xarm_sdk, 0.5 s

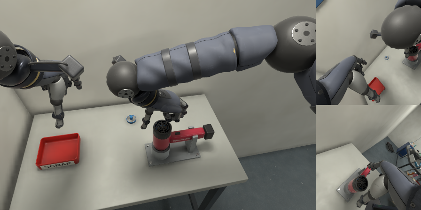R 541 -62 200, 0 0 -100, -13 -99 0, 96, tips 15 -12 123, 23 106 124, 6 106 125, -10 40 66, -21 39 60. L 619 150 317, 0 0 -100, -78 63 0, 72, tips 15 12 123, 15 -105 124, 6 -43 74, -10 -40 66, -21 -39 60. Base. Camera 248 171 658, 55 -40 -73, -56 -83 4
right.set_servo_cartesian([540.9, -62.3, 199.8, 179.9, 0.0, -7.3])
right.set_gripper_position(850)
right.move_thumb(15.1, -12.3, 123.0)
right.move_index(23.2, 105.6, 124.3)
right.move_middle(6.1, 106.3, 125.3)
right.move_ring(-10.1, 40.2, 65.9)
right.move_little(-21.4, 39.0, 59.8)
left.set_servo_cartesian([619.2, 149.9, 316.7, -179.8, 0.0, -128.7])
left.set_gripper_position(634)
left.move_thumb(15.1, 12.3, 123.0)
left.move_index(15.0, -105.4, 123.7)
left.move_middle(5.8, -43.3, 74.4)
left.move_ring(-9.7, -40.4, 66.2)
left.move_little(-21.4, -38.8, 60.0)
base.move(0.0, 0.0, 0.0)

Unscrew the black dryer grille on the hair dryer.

right.set_servo_cartesian([541.5, -63.8, 191.0, 180.1, 0.0, -7.0])
right.set_gripper_position(759)
right.move_thumb(15.1, -2.3, 124.0)
right.move_index(23.2, 92.6, 125.3)
right.move_middle(6.1, 96.3, 125.3)
right.move_ring(-10.2, 40.3, 65.7)
right.move_little(-21.6, 38.6, 60.4)
left.set_servo_cartesian([619.4, 149.9, 316.4, -179.7, 0.0, -128.7])
left.set_gripper_position(636)
left.move_thumb(15.1, 12.0, 123.1)
left.move_index(14.9, -105.7, 124.2)
left.move_middle(5.8, -43.2, 74.3)
left.move_ring(-10.3, -40.4, 65.7)
left.move_little(-20.6, -38.6, 60.4)
base.move(0.1, 0.0, 0.0)
